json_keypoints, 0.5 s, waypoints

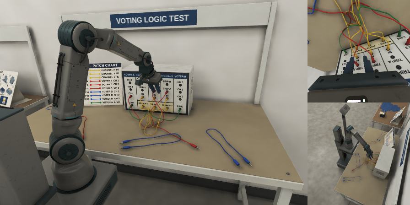R 566 -198 189, 47 -13 -87, 29 96 1, 27. Base. Camera -413 -493 544, 88 28 -39, 29 -96 -4
{"arm": {"points": [509.3, -181.6, 293.2, 559.3, -220.3, 188.6, 573.0, -174.9, 189.1]}, "base": [0.0, 0.0, 0.000]}

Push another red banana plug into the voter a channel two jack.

{"arm": {"points": [459.5, -223.8, 271.5, 478.7, -284.4, 167.0, 515.7, -254.7, 167.4]}}
